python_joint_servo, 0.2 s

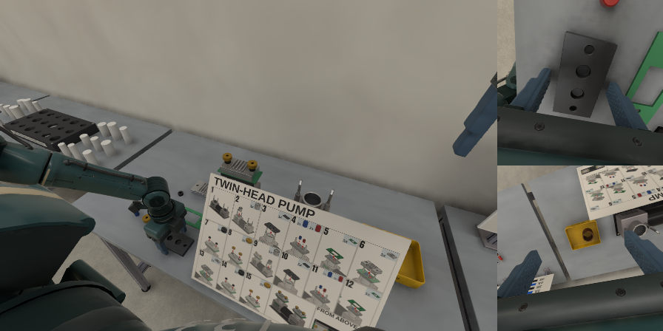R joints 135 35 -104 99 -52 98 -118, 394 -136 477, 0 0 -100, 0 100 0, 110. L joints 80 79 -125 109 70 -50 -49, 308 410 18, -1 0 -100, 100 6 -1, 74. Torso joints 454. Base. Head 29 40. Camera 104 41 612, 67 37 -64, 48 -88 0
right.servo_j([2.358, 0.608, -1.813, 1.727, -0.910, 1.702, -2.059])
right.gripper.move(0.110)
left.servo_j([1.404, 1.386, -2.180, 1.902, 1.230, -0.869, -0.862])
left.gripper.move(0.074)
torso.move(0.454)
base.move(0.000, 0.000, 0.000)
head.move(0.498, 0.700)

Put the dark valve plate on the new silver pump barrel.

left.servo_j([1.396, 1.379, -2.181, 1.894, 1.226, -0.859, -0.858])
